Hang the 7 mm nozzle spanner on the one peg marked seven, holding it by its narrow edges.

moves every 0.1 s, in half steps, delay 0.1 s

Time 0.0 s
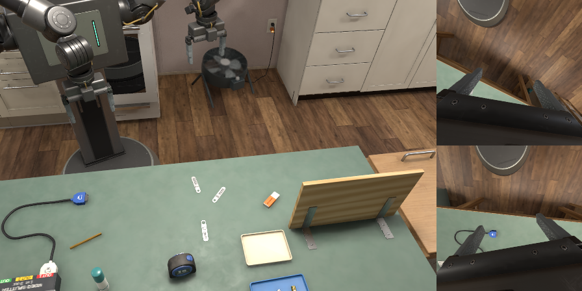C546 R410680456500600500588500547110e353577464 L497664514500600500588500547110e500583577

hold
B505500504
B517500515
B533501530
L506504494 B547502543
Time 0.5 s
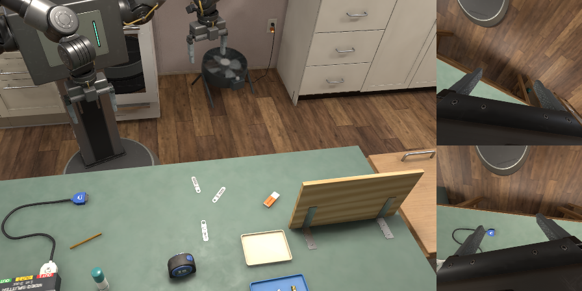C546 R417680453501600500586500551110e360577458 L500663515501600500586500551110e502583576

L508506495 B555502550
R507504497 B556502549
L501500503 B551502545
R497496505 B539501535
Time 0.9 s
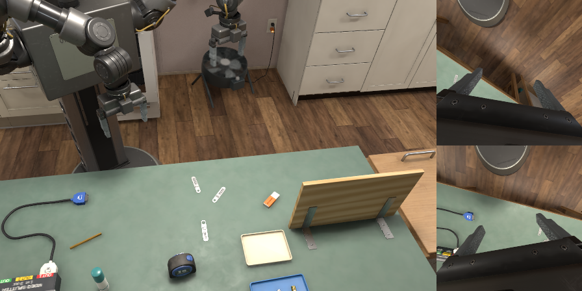C546 R444681441500600500579500562110e386577440 L519664514500600500579500562110e510583577

B523501521
L494498501 B509500503
R491496504 B508500486
B515500468
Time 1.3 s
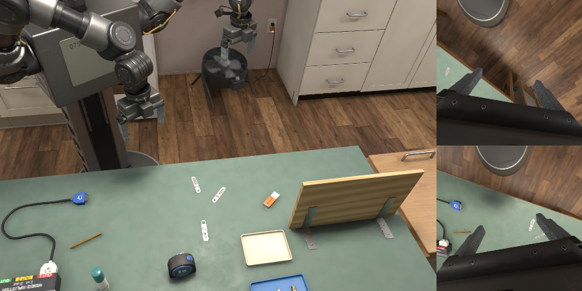C546 R450680439500600500577500564110e392577434 L523664513500600500577500564110e514583574

R498502492 L501500491 B524499453
B531499439
L503504488 B535498431
R497500498 B538498426
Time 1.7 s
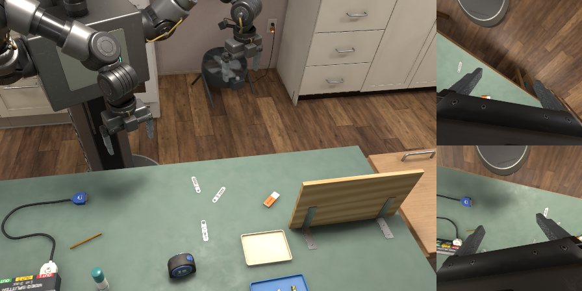C546 R442681419500600500586500551110e383577425 L526664480500600500586500551110e525583543

B539497425
B537498430
B533498436
B528499448
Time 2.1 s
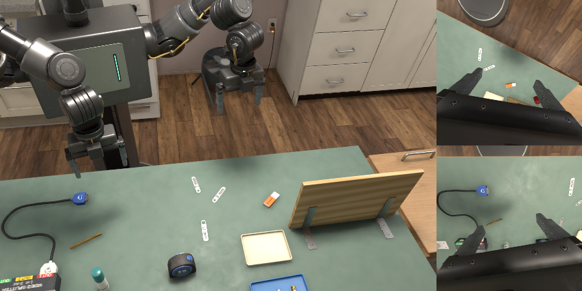C546 R425681397500600500595500532110e370577415 L520664440500600500595500532110e533583502

B521499461
R500496507 L500496507 B512500477
hold
R503498507 L504498509
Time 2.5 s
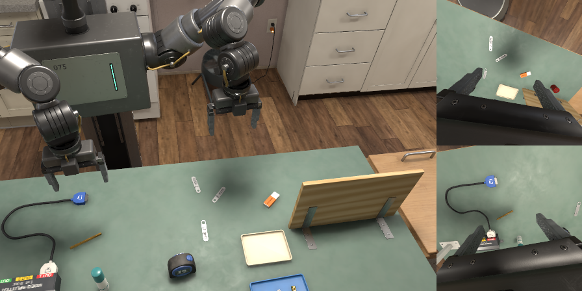C546 R418681390500600500597500525110e364577411 L516664425500600501597500525110e534583486

R504498505 L502498508
hold
hold
hold
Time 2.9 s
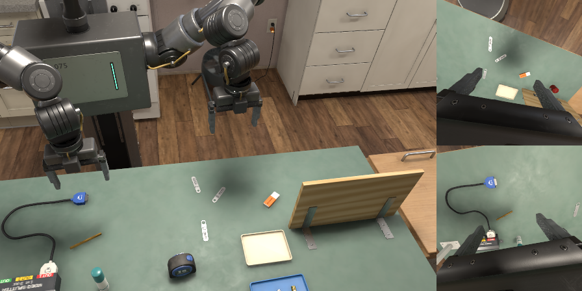C546 R419680391500600500597500525110e365577412 L517664427500600500597500525110e534583487

hold
hold
hold
hold
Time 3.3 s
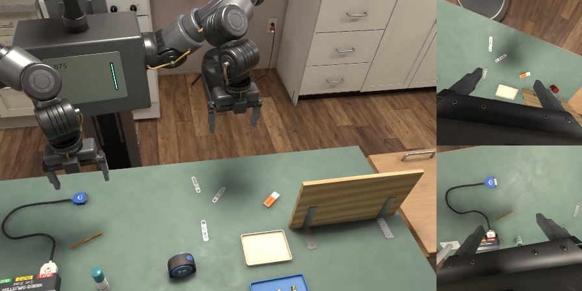C546 R419680391500600500597500525110e365577412 L517664427500600500597500525110e534583487

hold
L491510499500512500500
L484522499500526500500
L478530501500546500500
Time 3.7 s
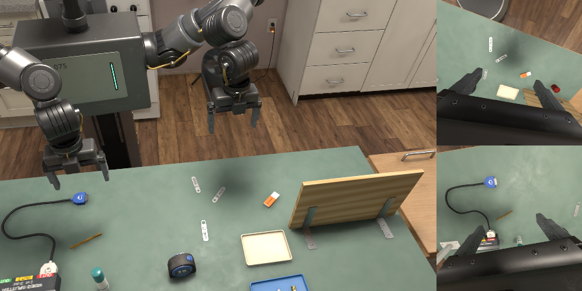C546 R419680391500600500597500525110e365577412 L515666427500600500598500518110e534583486

L478530498500562500497
L477530500500576500500
L477532500500584500486
L477534500500586500500
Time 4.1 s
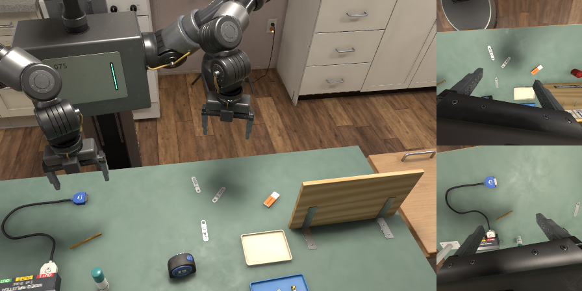C546 R419680391500600500597500525110e365577412 L511672427500600500596500473096e534584483

L478534498500584500487
L475536499500584500500e503512476
L475538499500586500487e511522474
L474540500499586502500e511524471
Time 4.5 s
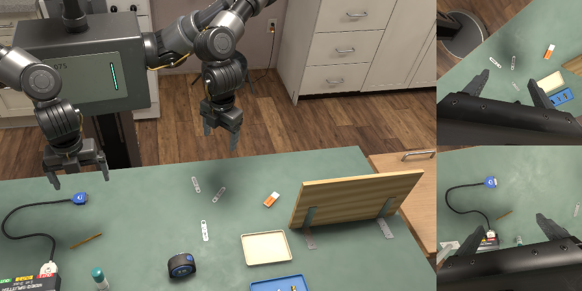C546 R419680391500600500597500525110e365577412 L506678426501600500567500426070e534586478

L475540499499584502487e506518471
L473542497500584500500e509526463
L472544499500584500487e511536460
L472546499500584500500e510534461
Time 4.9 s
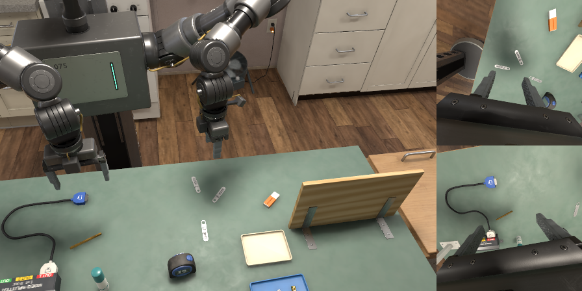C546 R419680391500600500597500525110e365577412 L502686426500600500519500402045e536591471

L475548499499586502492e501526461
L475550499500586500500e496522457
L475552499500586500500
L475554499500584500500
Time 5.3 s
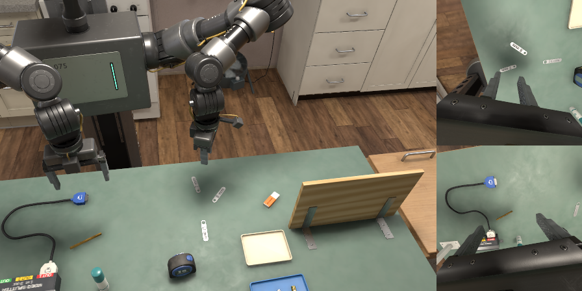C546 R419680391500600500597500525110e365577412 L497696426500600500464500407037e536596463

L475558499499586502500
L477560500499586502500
L478564501500584500500
L481574500498578499500e494552445
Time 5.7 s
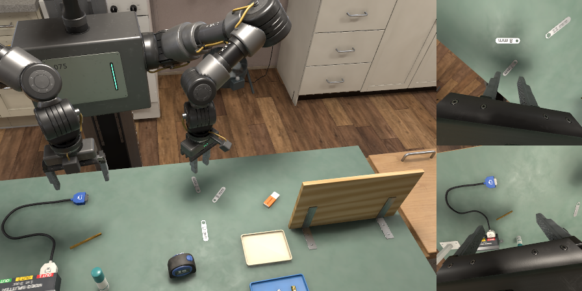C546 R419680391500600500597500525110e365577412 L493707425500600500420500439037e534602454

L481586500498568499500e495564440
L484584499499544502500e497566448
L491572499e497556460
L496552500e500544474
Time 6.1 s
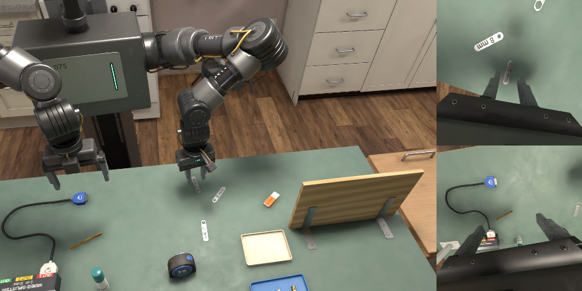C546 R419680390500600500597500525110e365577412 L490722425500600500405500468037e533613444

L499532502e498528485
L500514500e501516494
hold
L500500500
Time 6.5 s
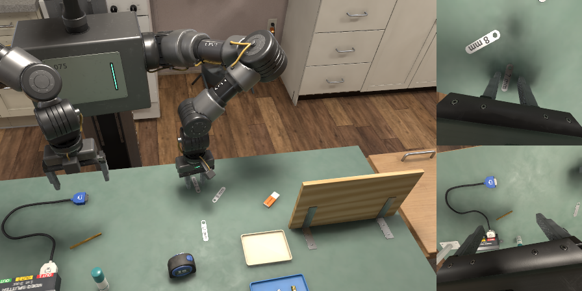C546 R419680391500600500597500525110e365577412 L490727425500600500405500468037e533617442

hold
hold
L499500502500500500491
L500500504
L502502508
